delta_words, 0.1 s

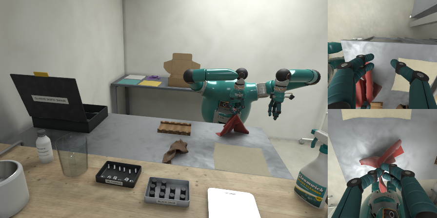R 457 465 1210, 0 100 0, -99 0 16, 0, tips 0 -8 145, 12 5 147, -12 7 145. L 650 447 1123, 0 100 0, -16 0 -99, 37, tips 0 27 145, 12 -26 146, -12 -26 147. Base. Camera 621, 1 36 93, 100 -3 0

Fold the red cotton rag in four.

R up 11t500505497i500495498m500498499 L right 0t500500500i500500500m500500500 B500500500
